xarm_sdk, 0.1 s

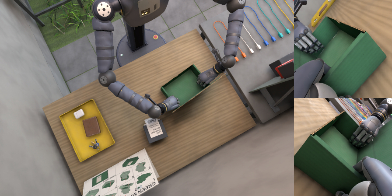R 601 -103 30, 11 18 -98, -14 98 16, 4, tips 15 41 122, 20 59 125, 4 60 124, -13 61 121, -28 62 109. L 569 143 24, 14 -6 -99, 8 100 -5, 4, tips 16 -36 125, 20 -55 125, 4 -54 123, -12 -50 121, -27 -53 109. Base. Camera 658 -304 1174, -14 7 -99, 48 88 0
right.set_servo_cartesian([601.2, -102.6, 29.6, 170.7, 7.5, -173.0])
right.set_gripper_position(34)
right.move_thumb(14.6, 40.8, 122.1)
right.move_index(20.5, 59.3, 124.5)
right.move_middle(4.2, 60.1, 124.0)
right.move_ring(-12.6, 60.6, 121.4)
right.move_little(-27.5, 61.5, 109.4)
left.set_servo_cartesian([569.1, 142.8, 23.6, -177.2, 8.3, 176.0])
left.set_gripper_position(31)
left.move_thumb(15.8, -35.8, 124.6)
left.move_index(20.1, -55.1, 124.8)
left.move_middle(4.0, -53.6, 122.7)
left.move_ring(-12.4, -50.5, 120.7)
left.move_little(-27.4, -53.0, 109.1)
base.move(0.0, 0.0, 0.0)

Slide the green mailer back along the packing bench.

right.set_servo_cartesian([598.9, -102.0, 31.8, 170.5, 7.7, -173.4])
right.set_gripper_position(0)
right.move_thumb(19.6, 60.9, 113.1)
right.move_index(20.0, 46.0, 119.3)
right.move_middle(4.4, 53.9, 121.3)
right.move_ring(-11.8, 57.7, 119.8)
right.move_little(-28.5, 58.6, 108.4)
left.set_servo_cartesian([566.6, 141.9, 25.5, -177.2, 8.6, 175.9])
left.set_gripper_position(0)
left.move_thumb(17.2, -66.8, 110.6)
left.move_index(19.8, -38.8, 117.6)
left.move_middle(4.3, -49.8, 120.8)
left.move_ring(-11.4, -48.0, 119.6)
left.move_little(-27.5, -52.9, 109.1)
base.move(-1.0, 0.0, 0.0)
